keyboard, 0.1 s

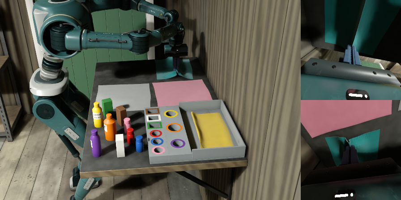R 107 740 1601, 1 100 1, -100 1 -6, 3. L 100 737 1792, 3 100 0, -100 3 -6, 3. Base. Camera 1608, -2 50 87, 100 3 0

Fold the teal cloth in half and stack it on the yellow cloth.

R> r11 l1 z2 L> r12 l1 z3
